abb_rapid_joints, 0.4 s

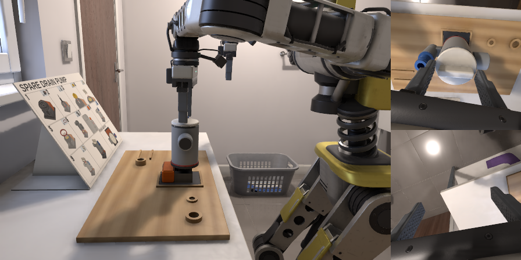R joints 10 104 8 125 -68 96 -144, 298 -358 1060, 0 0 -100, 0 100 0, 110. L joints 100 30 -93 105 99 -90 73, 411 85 990, 0 0 -100, 2 100 0, 66. Torso joints 398. Base. Camera 326 761 1130, 8 -96 -26, -100 -9 2
T_ROB_R: MoveAbsJ [10.3,104.1,7.6,125.1,-68.2,96.4,-144.0], vmax, fine, tool0;
T_ROB_R: g_MoveTo 110.0;
T_ROB_L: MoveAbsJ [100.1,30.4,-93.4,104.6,98.9,-89.6,73.0], vmax, fine, tool0;
T_ROB_L: g_MoveTo 65.8;
Set_torso [398.4];
Set_base [0.0,0.0,0.0];

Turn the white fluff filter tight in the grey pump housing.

T_ROB_R: MoveAbsJ [10.4,104.0,7.5,125.1,-68.2,96.4,-144.0], vmax, fine, tool0;
T_ROB_L: MoveAbsJ [100.2,30.3,-93.5,104.6,99.0,-89.5,82.2], vmax, fine, tool0;
T_ROB_L: g_MoveTo 44.3;
